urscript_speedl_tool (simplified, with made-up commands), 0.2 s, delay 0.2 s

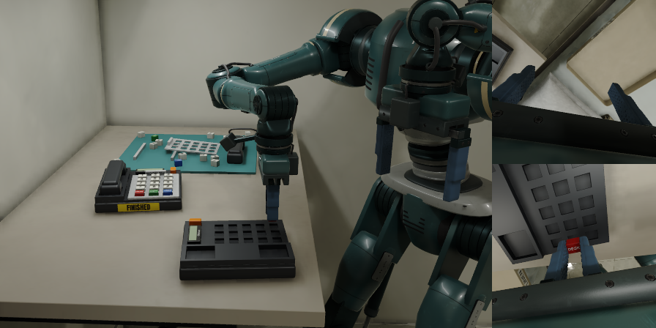R 53 422 987, 0 100 1, -5 -1 100, 19. L 234 259 726, 0 100 0, 53 0 -85, 110. Base. Camera 497, 0 32 95, 100 -1 0

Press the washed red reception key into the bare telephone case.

right: speedl(in_tool([-0.007, -0.026, 0.017, 0.00, 0.00, 0.00]), a=5)
right: rq_move(255)
left: speedl(in_tool([0.000, 0.000, 0.000, 0.00, 0.00, 0.00]), a=5)
left: rq_move(0)
set_base([0.000, 0.000, 0.00])
